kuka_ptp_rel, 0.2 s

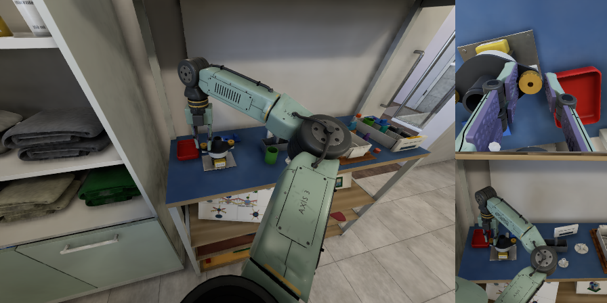R joints 37 109 -75 92 110 -103 -122, 719 107 104, 0 0 -100, -4 100 0, 31. Torso joints 569. Camera 242 2 450, 78 2 -63, 3 -100 0

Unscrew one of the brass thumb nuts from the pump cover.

PTP_REL {A1 0.52, A2 2.21, A3 -2.22, A4 0.04, A5 2.07, A6 2.24, A7 23.78}
SET_torso({t1 0.9})
